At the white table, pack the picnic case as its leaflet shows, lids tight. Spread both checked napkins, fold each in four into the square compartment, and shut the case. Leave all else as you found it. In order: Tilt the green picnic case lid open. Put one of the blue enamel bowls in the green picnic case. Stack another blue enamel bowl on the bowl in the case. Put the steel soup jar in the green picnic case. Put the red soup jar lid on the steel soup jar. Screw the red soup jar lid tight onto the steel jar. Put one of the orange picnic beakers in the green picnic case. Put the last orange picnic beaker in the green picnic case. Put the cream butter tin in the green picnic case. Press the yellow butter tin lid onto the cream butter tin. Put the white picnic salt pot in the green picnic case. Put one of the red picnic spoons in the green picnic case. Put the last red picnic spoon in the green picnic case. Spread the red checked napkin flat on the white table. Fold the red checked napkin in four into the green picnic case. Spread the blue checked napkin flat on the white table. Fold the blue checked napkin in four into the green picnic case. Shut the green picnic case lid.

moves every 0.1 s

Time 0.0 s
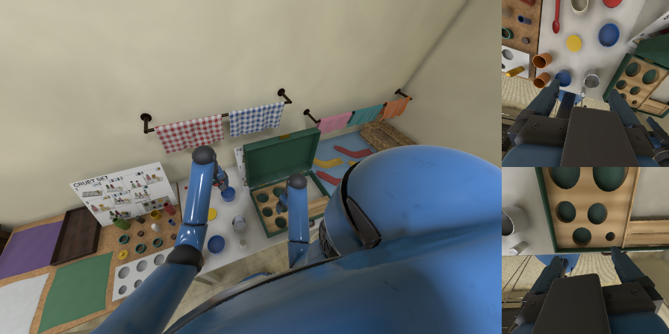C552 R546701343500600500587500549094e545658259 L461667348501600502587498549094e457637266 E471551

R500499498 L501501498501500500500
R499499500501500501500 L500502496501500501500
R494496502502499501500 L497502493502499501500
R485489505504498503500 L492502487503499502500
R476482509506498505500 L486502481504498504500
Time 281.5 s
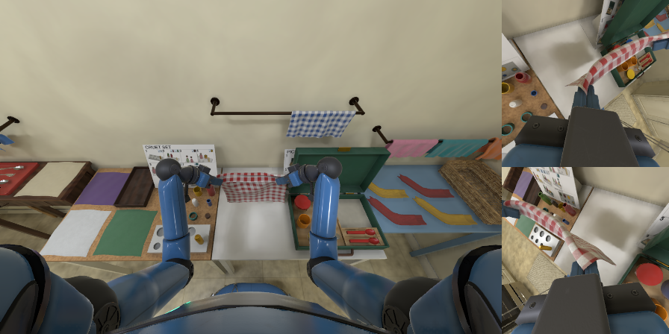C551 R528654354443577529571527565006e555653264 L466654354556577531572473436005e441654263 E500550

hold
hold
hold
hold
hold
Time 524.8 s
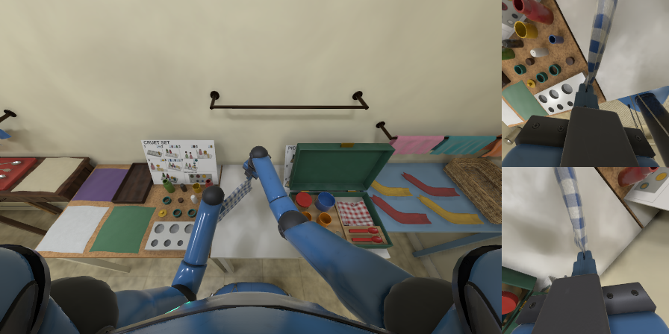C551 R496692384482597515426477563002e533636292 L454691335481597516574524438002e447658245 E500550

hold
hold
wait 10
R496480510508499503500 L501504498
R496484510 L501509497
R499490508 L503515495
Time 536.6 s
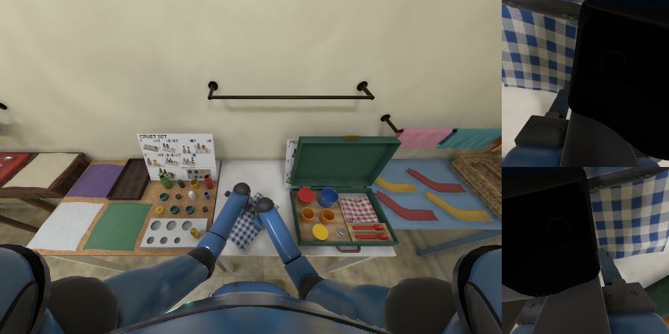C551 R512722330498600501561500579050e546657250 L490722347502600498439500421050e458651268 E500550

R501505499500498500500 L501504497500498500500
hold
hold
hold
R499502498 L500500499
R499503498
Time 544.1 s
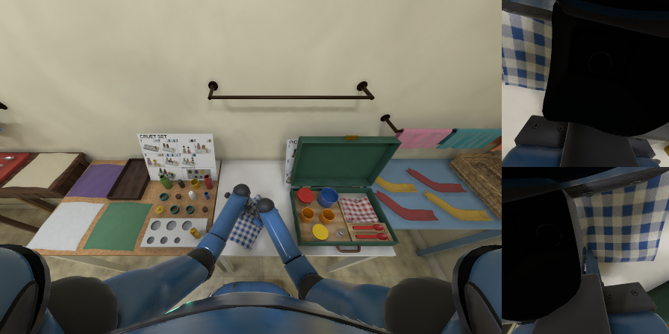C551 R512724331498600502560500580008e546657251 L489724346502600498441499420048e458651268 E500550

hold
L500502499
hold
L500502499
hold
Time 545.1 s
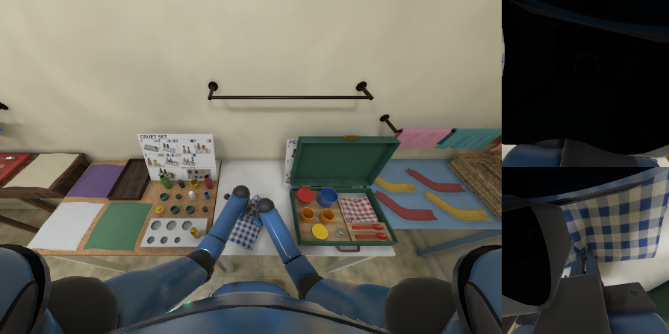C551 R512724332498600502560500580008e546657252 L488724345501600498441499420044e457652268 E500550

L503495507
L503494508501500499496
L503493508
L503492508501500499500
L502497501
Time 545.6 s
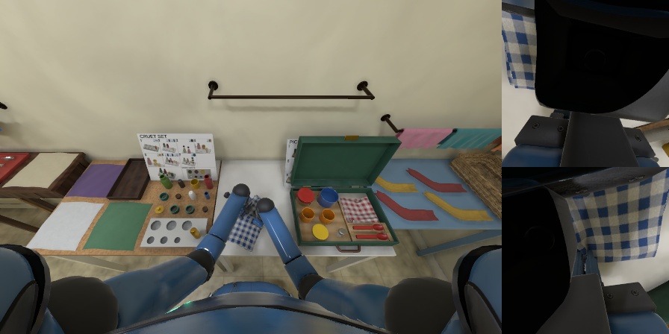C551 R512724331498600502559500580008e546657251 L489722346502600498440500420040e458652267 E500550

R501499498 L500500498
hold
hold
L500501498
hold
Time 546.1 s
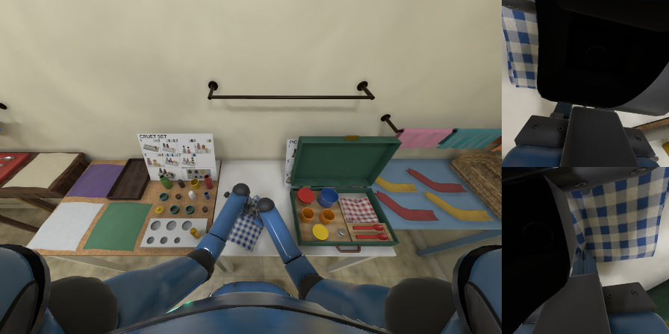C551 R512724331498600501560500580004e546657251 L489722346502600498441500420040e458652267 E500550

hold
L499499497502500500516
R499501498500500500504 L498498496503500499500
L498500494502500499500
L498502494
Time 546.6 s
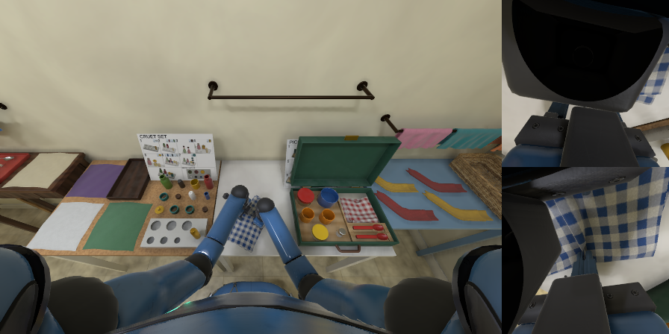C551 R512724331498600501560500580004e546657251 L488722345503600501441502420056e456653264 E500550

R500501499 L499503496
R500501499501500500495 L499504496
L499505497
R500501498500500500500 L500505498
L500504498
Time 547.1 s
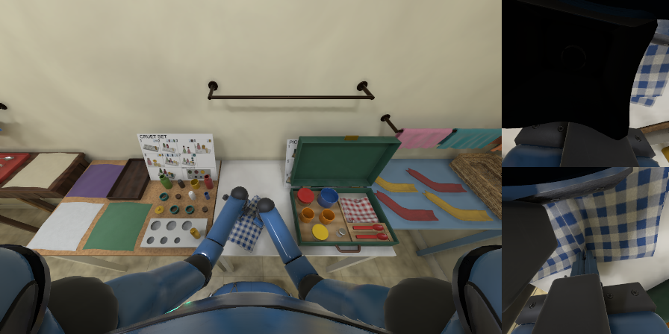C551 R512724331498600502560500580003e546657251 L488723344503600501441502420056e456653264 E500550

L500503498
L500503498
L500503498
hold
hold
L500503498500500500495
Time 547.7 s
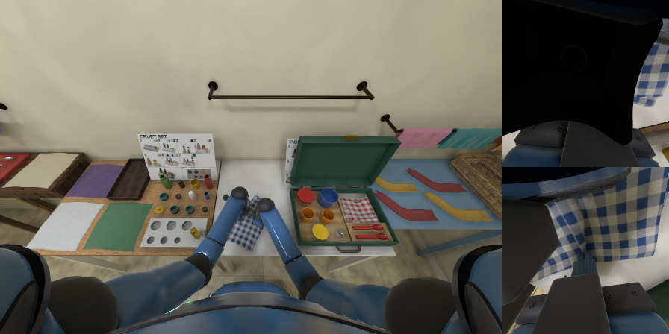C551 R512724331498600502560500580003e546657251 L488724344502600501441502420056e456653264 E500550

hold
L500503498501500500495
hold
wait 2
L500503498500500499495
hold
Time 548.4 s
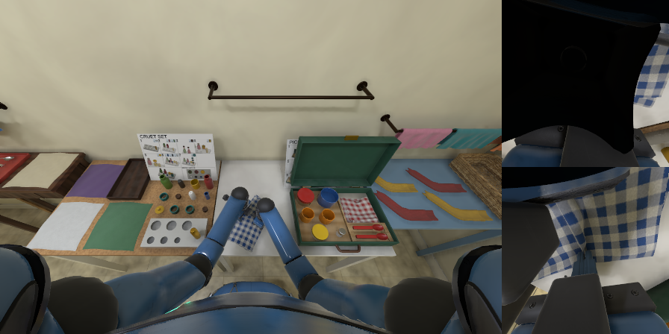C551 R512724331498600502560500580003e546657251 L488724344502600501441502419051e456653264 E500550

hold
hold
hold
L501503498
L501503498500501500495
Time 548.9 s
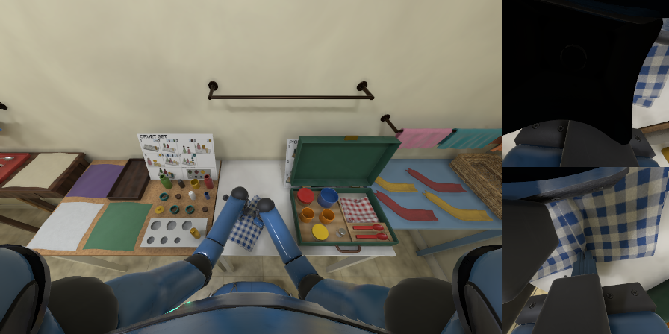C551 R512724331498600502560500580003e546657251 L488724344502600501441502419047e456653264 E500550

hold
L501502498501500499500
hold
L500503498500500499495
hold
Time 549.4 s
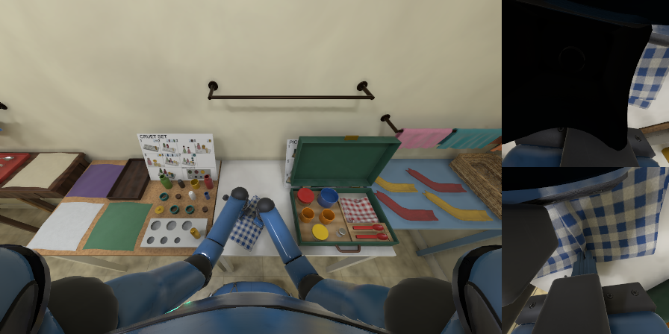C551 R512724331498600502560500580003e546657251 L488724344502600501441502420037e456653264 E500550

hold
hold
L500503498501500500494
hold
hold
hold
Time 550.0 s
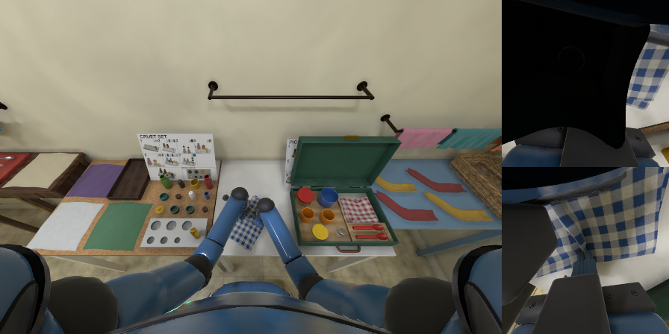C551 R512724331498600502560500580003e546657251 L488724344502600501441502419031e456653264 E500550

L501503498500500500496
hold
hold
L500502498
L500502498500500499495
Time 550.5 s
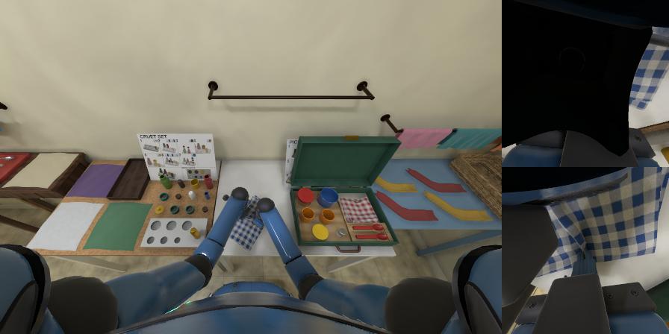C551 R512724331498600502560500580003e546657251 L488724344502600501441502419022e456653264 E500550

hold
hold
hold
L501502498500501500495
hold
hold
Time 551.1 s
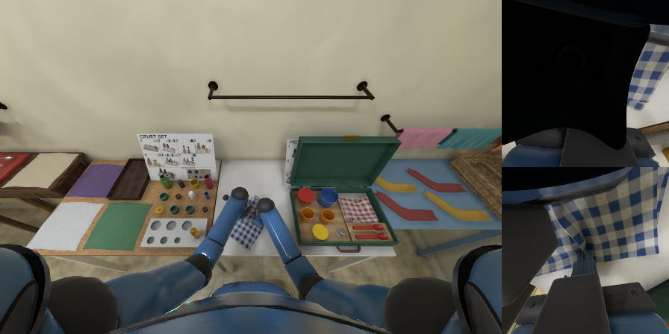C551 R512724331498600502560500580003e546657251 L488724344502600501440502420018e456653264 E500550

hold
L500502498500500500495
hold
hold
hold
L500502498500500500494
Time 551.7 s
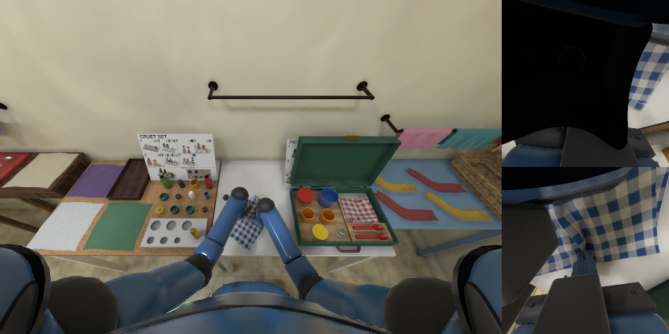C551 R512724331498600502560500580003e546657251 L488724344502600501440502420013e456653264 E500550

L500502498500500500494
L500502498500500500495
L500502497500500500495
L500502497500500500495
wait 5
R500499498 L500500498
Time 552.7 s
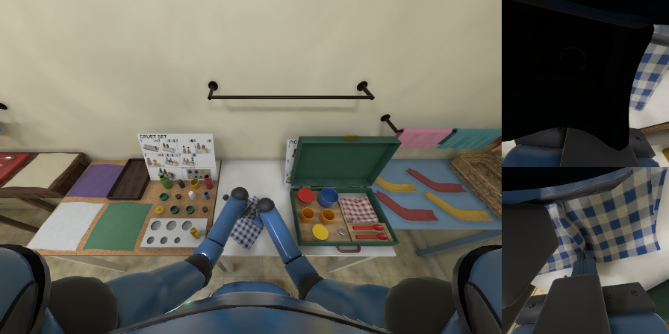C551 R512724331498600502560500580003e546657251 L488724344503600501440503420003e456653264 E500550

R500494498e492488523 L500495498e507483525
R499486498e492479523 L500486498e507474525
R499479498e492474523 L500478497e507470524
R500475498e492474523 L500474497e507470524
R500476498e492475523 L500476498e507470524
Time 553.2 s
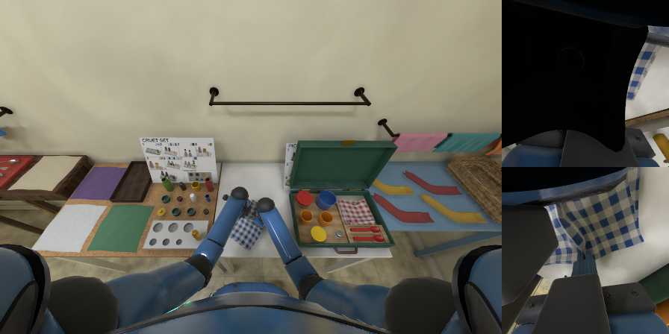C551 R512722331498600502560500580003e546657250 L488722344502600501440502420003e456653263 E500550

R500481498e492475523 L500480498e507470525
R499482498e492475524 L500482498e507470526
R499481498e492475524 L501482499e508470526
R500482498e492475524 L501482498e508470526
R500485498e492475524 L500483498e508470526
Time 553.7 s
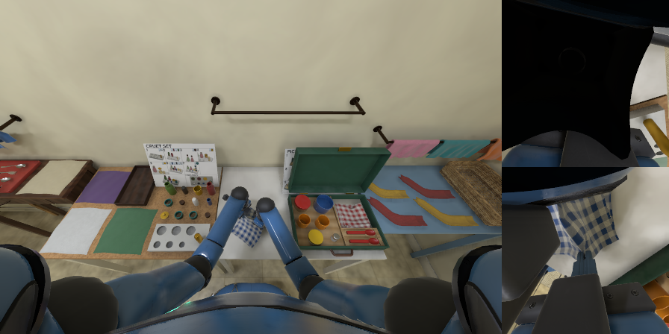C551 R512722330498600502560500580003e547657249 L488722343502600501440502420003e456653262 E500550

R500490498e491477525 L500489498e508472527
hold
hold
hold
hold
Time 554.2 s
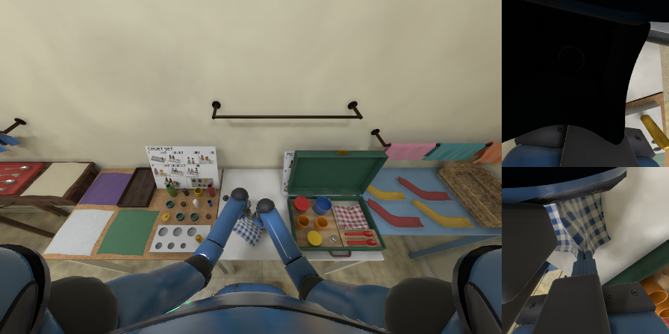C551 R512724330498600502560500580003e547657249 L488724343502600501440502420003e456653262 E500550

hold
hold
R499496498501498500500 L500496498500499499500
R499491499501497499500 L500491499501497499500
R500484500502495499500 L501484500502494499500
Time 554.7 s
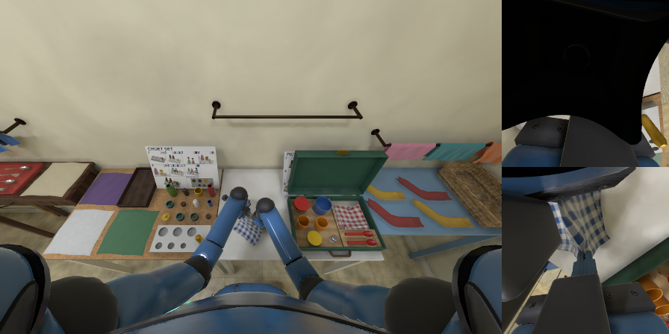C551 R512722330498600502558499582003e547657249 L488722343503600502442503418003e455654262 E500550

R501478502503492499500 L501478501502492498500
R502475504503490498500 L501474502502491498500
R502474506504489498500 L501473502502490498500
R503474507505488498500 L502474502502488498500
R504475509505488498500 L502475503503487498500
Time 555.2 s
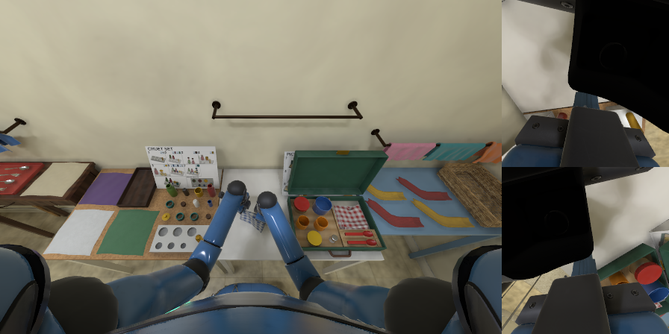C551 R514706335500599510539491592003e547657249 L489706346507599507461510408003e455654260 E500550

R505477512505487498500 L503477504505487498500
R506478514506486499500 L504478503506487498500
R508480515506486499500 L506479503506486498500
R508481517506487499500 L507480503506486498500
R509482519506487499500 L507481504505486498500
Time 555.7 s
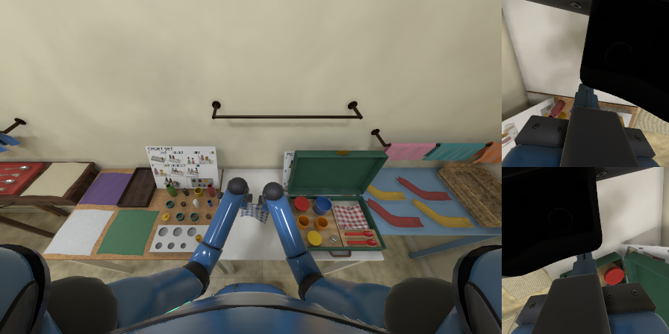C551 R518694344497598521514480597003e547656252 L491694348507598520487521403003e455655258 E500550

R508483519506486499500 L507483504505486499500
R507485518506486500500 L507485504506487500500
R507487518507486500500 L507487504506487500500
R506488517507486500500 L507488503506486500500
R505489516506486501500 L508489503506486501500
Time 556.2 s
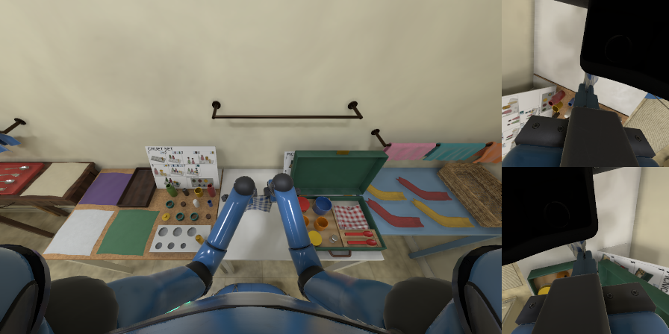C551 R522686354491595530490470595003e547655256 L494686351502595531511530405003e457654259 E500550

R505490517506486501500 L508491504506487502500
R505492516506487501500 L508492504506487501500
R504494514505489501500 L508494503505489501500
R502496511504491501500 L507496502503491501500
R501497506503494500500 L504498500502494501500
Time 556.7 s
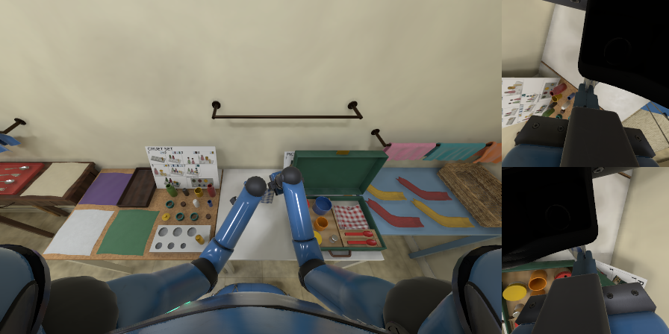C551 R524682363481592535469461587003e548654261 L498682354492592539531539413003e461653261 E500550

R501499503502496500500 L502499499502497500500
hold
L501500498
hold
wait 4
L501501497
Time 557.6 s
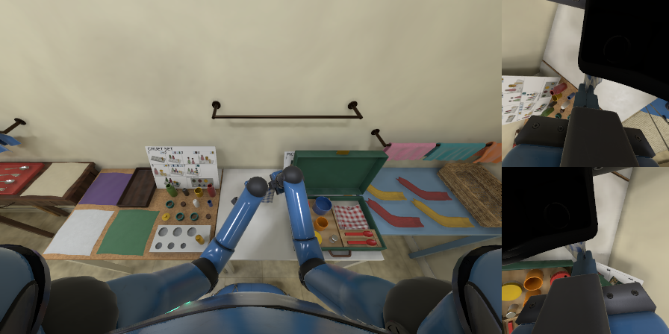C551 R524681364480591536467459585003e548654261 L499681354491591540533541415003e462653261 E500550

hold
hold
hold
hold
hold
hold
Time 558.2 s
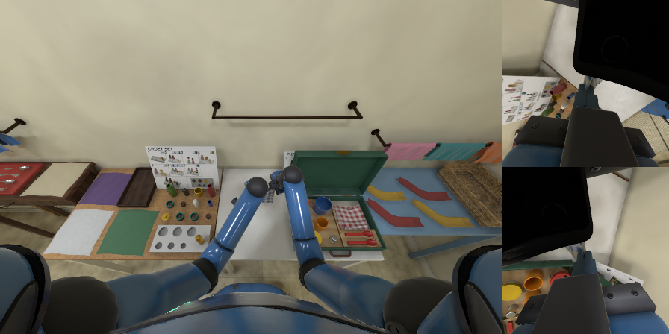C551 R525681364480591536467459585003e548654261 L499682354491591540533541415003e462653261 E500550

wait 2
B500497500
B500489499
B500476497
B500464495
B501455494
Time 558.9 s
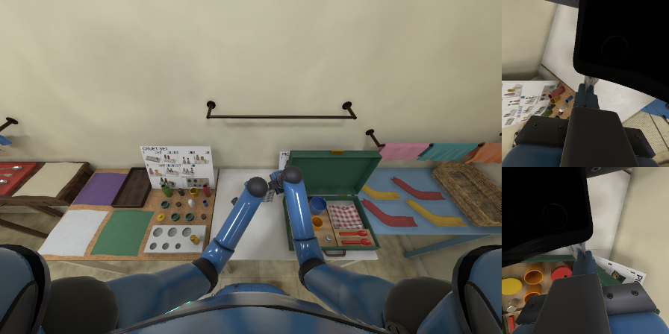C551 R526681364481591536466460585003e554654261 L500682354491591540534540415003e468653261 E500550

B501451493
B501450493
B501453494
L496500497 B501461495
B500472496
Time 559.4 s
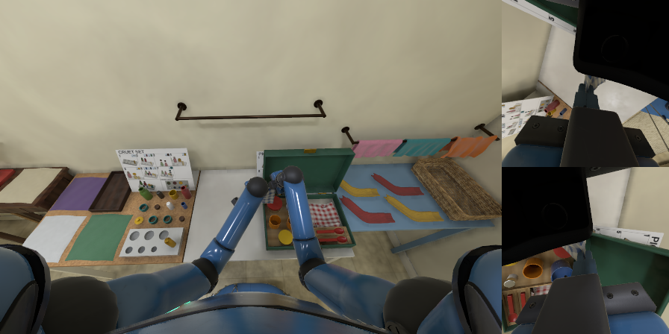C551 R524682364480591536467459585003e546654261 L498682354490591540533541415003e460653260 E500550

B500485498
B501494497
B505493490
B511485479
B516476469
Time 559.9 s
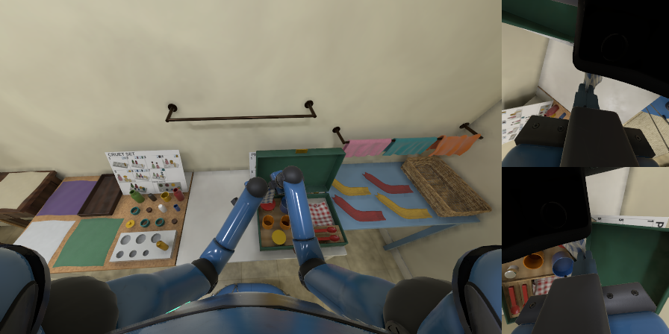C551 R526681365481591536466459585003e552654263 L500681355491591540534541415003e466653263 E500550

B520468459
B524463452
B526460448
L502500498500499501500 B525460448
L498499496 B524462450
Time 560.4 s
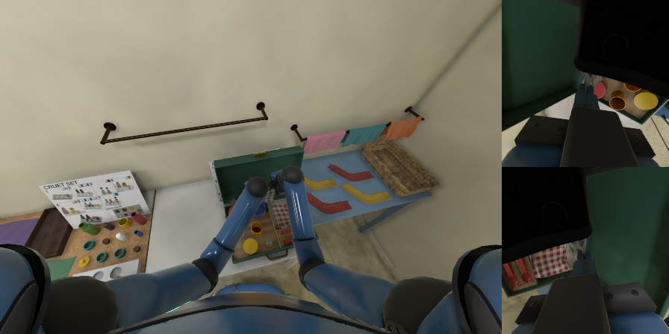C551 R524682364480591536467459585003e547654260 L498682354490591539534540415003e461653259 E500550

B521467455
B518472462
B514478471
B510486481
hold
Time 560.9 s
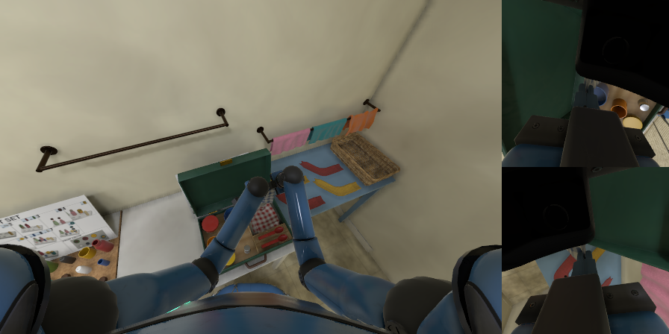C551 R524682364480591536467459585003e547654261 L498682354489591539534541415003e460653260 E500550

hold
L495500496501501499500
hold
hold
hold
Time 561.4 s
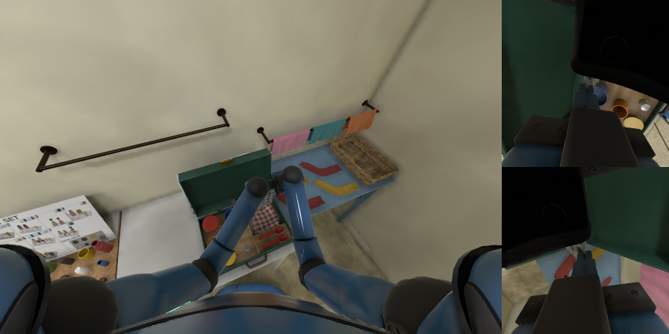C551 R525681365481591536466459585003e550654262 L499681355491591540534541415003e463653261 E500550

hold
hold
hold
L498499497500500500500
R499499497 L498499497
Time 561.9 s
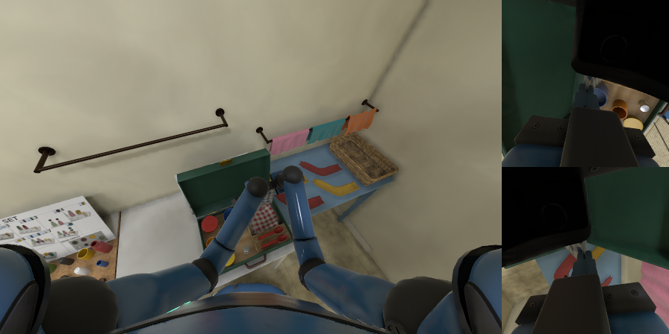C551 R524681365480591536467459585003e548654262 L499682354490591540534541415003e462653261 E500550

hold
hold
hold
hold
hold
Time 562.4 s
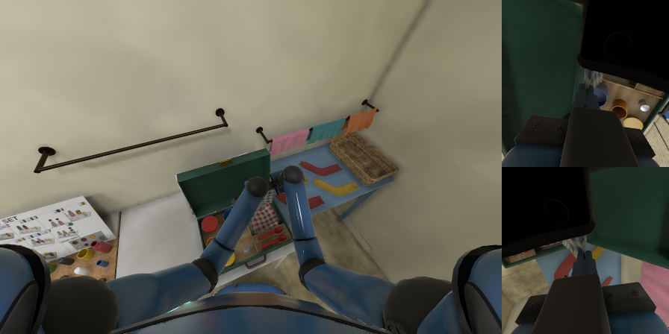C551 R525681364480591536467459585003e548654262 L498681354490591540534541415003e461653261 E500550

hold
hold
hold
hold
R499503501 L500503500501500500500
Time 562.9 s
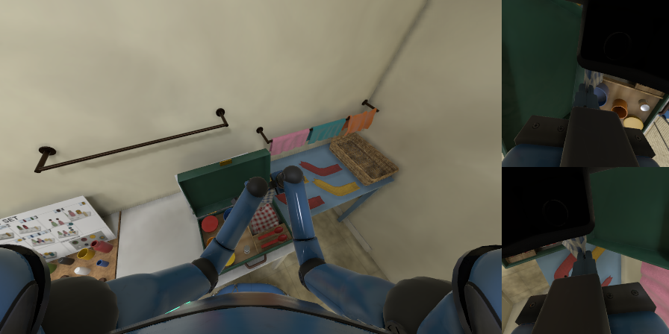C551 R525681364480591536466459585003e548654262 L499681354490591540534541415003e462653261 E500550

R498507504501499500500 L499507503501499500500
R496512508502498501500 L497512506502498501500
R495516511503498501500 L496516509503498501500
R495519513504498501500 L496519510503498501500
R494520513504497501500 L496520510503497502500
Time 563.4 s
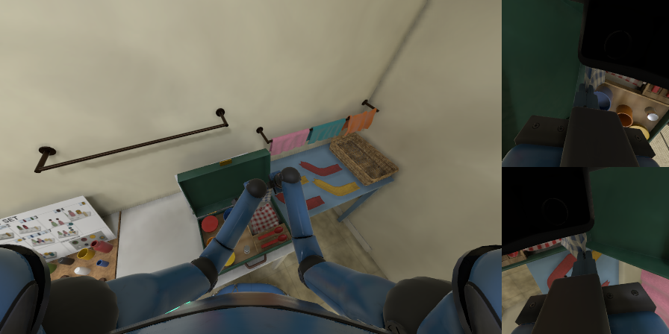C551 R523688370478590538464456582003e548654263 L497688359488590543536544418003e461653261 E500550

R494521512503497501500 L496520510503497502500
R495521512503497502500 L496521509503497501500
R495522511504496502500 L496521508504497501500
R495522510504496502500 L497521507504497501500
R495520509504496502500 L498521505503497501500
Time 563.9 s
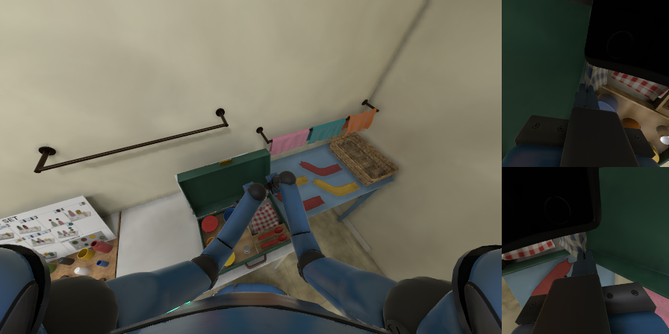C551 R520700378472586542460450577003e548652267 L494700365483586547540550423003e462652263 E500550

R495518508504496502500 L498520504503497501500
R497515507503496502500 L499518502503497501500
R498511505503497502500 L500515500503497501500
R498505503503498501500 L500510499502498501500
R499501502502498501500 L500505498
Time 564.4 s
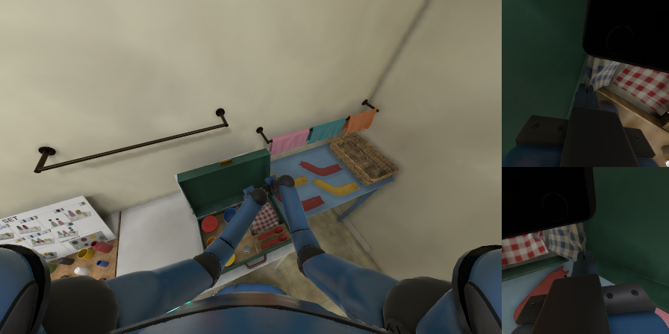C551 R518709381467584543457446572003e548651269 L494709367478584550543554428003e463652264 E500550

L500502497501500500500
hold
L500500498
R499493502503500500500
hold
